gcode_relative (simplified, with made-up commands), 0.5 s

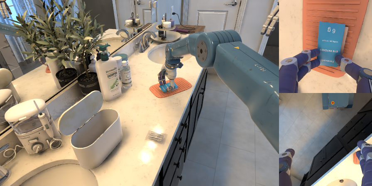R 545 -226 1238, 0 0 -100, 0 100 0, 126, tips 0 -75 146, 12 74 147, -12 74 147. L 783 163 939, 33 4 -94, -93 -17 -33, 30, tips 0 28 145, 12 -20 148, -12 -18 145. Camera 19 533 1493, 78 -23 -58, -33 -94 -7

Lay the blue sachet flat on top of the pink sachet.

T2 G91 G1 X-3.1 Y0.5 Z-2.0 A0.0 B0.0 C0.0 S30.5
T2 M100 (thumb) 0.0 9.1 1.9
T2 M100 (index) 0.0 -13.7 2.6
T2 M100 (middle) 0.0 -9.9 1.2
